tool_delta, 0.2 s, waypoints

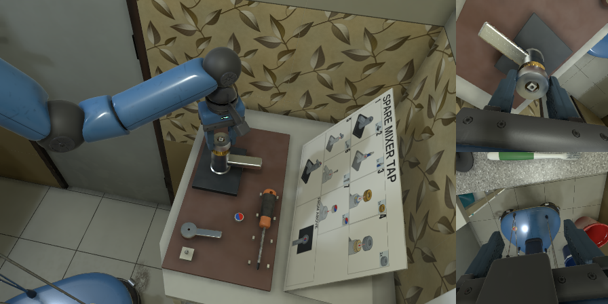R -129 644 10, 0 100 0, -16 0 -99, 94. L 1 649 526, 0 100 0, -95 0 -31, 46. Base. Camera 786, 2 80 60, 100 -3 0

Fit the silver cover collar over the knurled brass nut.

R500500500 L500500528500500500493 B500500500
